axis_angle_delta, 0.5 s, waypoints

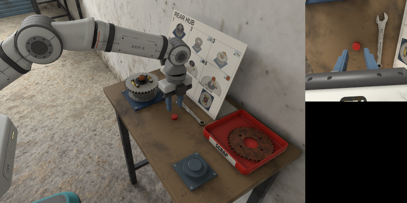R 770 -50 65, -1 0 -100, 99 14 -1, 36. Base. Camera 498 -594 605, 25 72 -65, 93 -36 -4

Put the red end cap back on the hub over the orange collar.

position: 0.1 -0.3 -5.2; rotation: -0.71 -0.63 0.32 0.2
base: 0.0 0.0 0.0
